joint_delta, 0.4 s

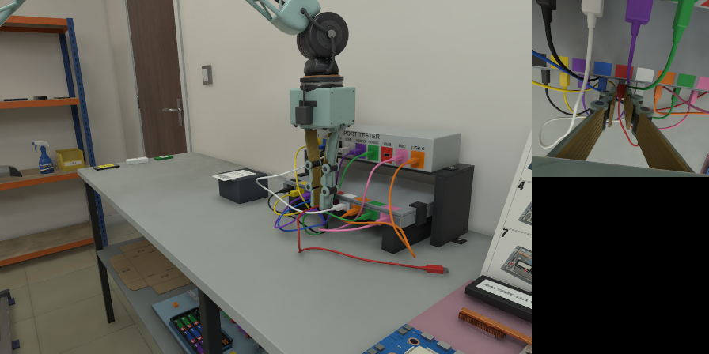R joints 24 43 87 0 50 -24, 822 -354 90, 0 0 -100, 0 -100 0, 15. Torso joints 22. Camera 268 -917 343, 56 79 -25, 81 -59 -4

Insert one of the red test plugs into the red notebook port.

R499502495499502502485
